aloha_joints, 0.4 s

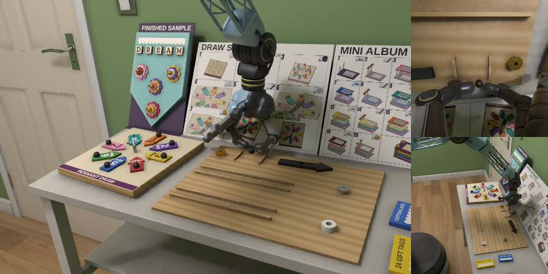R joints 28 69 8 71 -5 41 -100, 808 -314 21, 2 7 -100, 21 97 7, 17, tips 0 -22 158, 30 124 157, 0 19 160, -30 125 157. Torso joints 638. Camera -135 -589 495, 84 36 -40, 36 -93 -8
[0.496, 1.203, 0.132, 1.234, -0.083, 0.723, -1.740, 0.11, 0.000, -0.022, 0.158, 0.030, 0.124, 0.157, 0.000, 0.019, 0.160, -0.030, 0.125, 0.157, 0.638]

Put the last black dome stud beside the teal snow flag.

[0.497, 1.206, 0.132, 1.235, -0.083, 0.719, -1.740, 0.04, 0.000, -0.016, 0.158, 0.030, 0.124, 0.157, 0.000, 0.013, 0.160, -0.030, 0.125, 0.156, 0.638]
